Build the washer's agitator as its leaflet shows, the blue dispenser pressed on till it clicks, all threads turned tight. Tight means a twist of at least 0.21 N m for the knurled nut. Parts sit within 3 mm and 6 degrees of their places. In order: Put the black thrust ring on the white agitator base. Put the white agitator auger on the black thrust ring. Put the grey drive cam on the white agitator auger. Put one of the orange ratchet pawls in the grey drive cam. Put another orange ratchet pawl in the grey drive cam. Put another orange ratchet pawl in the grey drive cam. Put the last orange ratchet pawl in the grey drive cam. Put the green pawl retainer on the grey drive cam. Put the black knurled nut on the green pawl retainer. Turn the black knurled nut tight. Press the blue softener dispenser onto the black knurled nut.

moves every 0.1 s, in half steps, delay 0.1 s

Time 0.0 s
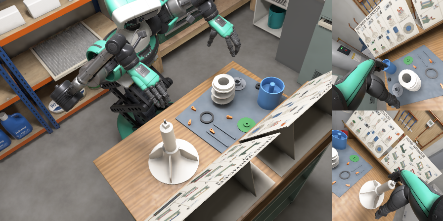C552 R465687421500600500580500441096t515488623i521606624m504606625r487607622l472604602e379692431 L531697485501600499420501560096t515512623i521394624m504394625r487393622l472396602e529683576

hold
R499492502 L499492502e502504497
R496478502e508494496 L496478502e503506488
R495462504498500499500e513484494 L496462502498500499500e502500482
R495450504e515474495 L496448502e499492480
R496440502e517460499 L496440502e493482478
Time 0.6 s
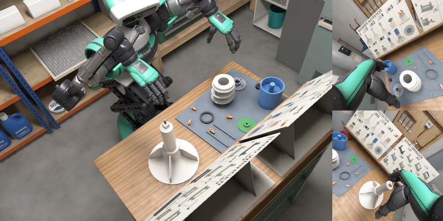C552 R464680422501600499580499441096t515488623i521606624m504606625r487607622l472604602e381689430 L530690485501600499420502560096t515512623i521394624m504394625r487393622l472396602e529683573

R499442502e513458502 L496444502e490476482
R500450500e508458503 L500452500e490474486
R503454499e505458503 L501456498e491472489
R501456498e504458505 L503456499e489470491
R501460498e505464503 L501460498e489476491
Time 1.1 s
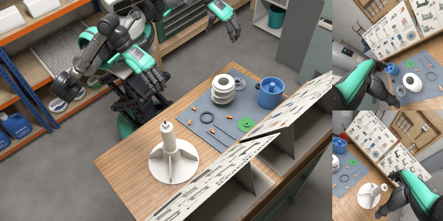C552 R464667422501600499580499441096t515488623i521606624m504606625r487607622l472604602e384678431 L530677485501600499420502560096t515512623i521394624m504394625r487393622l472396602e526676570

R503460499e505464503 L500460500e489478488
R503460499e505462503 L501460498e490480486
R503470499e501468503 L504470498502500501500e492486487
R504486498502500501500e504484501 Le494502484
Re506496499 L501498498
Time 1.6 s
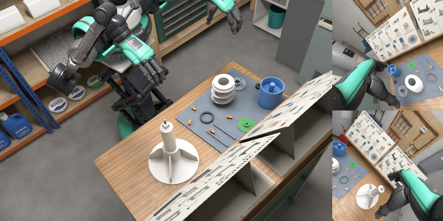C552 R464659422500600499581499441096t515488623i521606624m504606625r487607622l472604602e385670432 L530669485500600499420501560096t515512623i521394624m504394625r487393622l472396602e524672566

Le498512492
hold
hold
hold
B500499499
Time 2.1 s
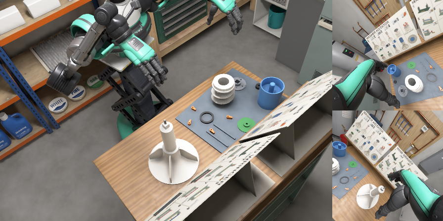C552 R465659421500600500580500441096t515488623i521606624m504606625r487607622l472604602e385670431 L531669485500600499420501560096t515512623i521394624m504394625r487393622l472396602e524674565

B502492495
B506480488
B510466479
R492506483 B513454471
B516444465
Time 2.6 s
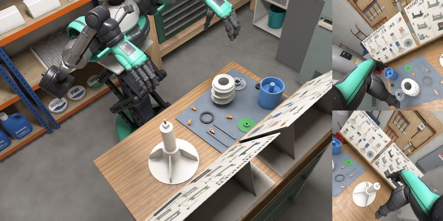C552 R454659409500600499577500437096t515488623i521606624m504606625r487607622l472604602e374670422 L523669469500600499423501564096t515512623i521394624m504394625r487393622l472396602e520674548

B518438461
B518436459
B517437460
B516441463
B514449468
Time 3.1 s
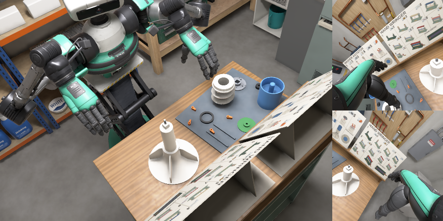C552 R421659374500600500568500427096t515488623i521606624m504606625r487607622l472604602e345671399 L498669424500600500432501574096t515512623i521394624m504394625r487393622l472396602e506674505

B511461475
B508474483
hold
hold
hold
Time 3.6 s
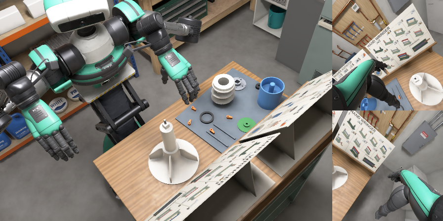C552 R407660363500600500564500423096t515488623i521606624m504606625r487607622l472604602e332671392 L486669409501600500436501577096t515512623i521394624m504394625r487393622l472396602e499674489

hold
hold
R494502494
hold
hold
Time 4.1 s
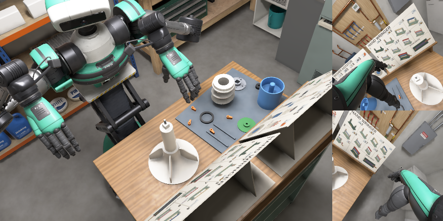C552 R407659363500600500564500423096t515488623i521606624m504606625r487607622l472604602e332671392 L487669409500600499436501577096t515512623i521394624m504394625r487393622l472396602e499674489

hold
E509503
E533510
E566520
E595528
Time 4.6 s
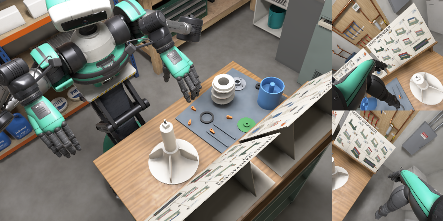C552 R408659364500600500564500423096t515488623i521606624m504606625r487607622l472604602e333671392 L487669409500600499436501577096t515512623i521394624m504394625r487393622l472396602e499674489

E608532
E599529
E570521
hold
hold
